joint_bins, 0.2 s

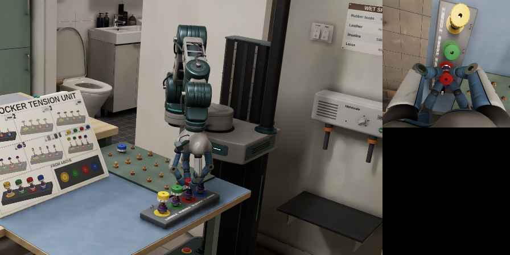R joints 21 -64 33 87 0 60 167, 538 234 86, 0 0 -100, -57 -82 0, 27, tips 0 -23 158, 23 0 157, 0 23 158, -23 0 157. Torso joints 586. Base. Camera 1753 1059 722, -78 -54 -31, -59 80 9

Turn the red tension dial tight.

128 128 128 128 128 128 128 49 128 124 129 132 128 129 128 134 129 123 128 129 128 128 128 128
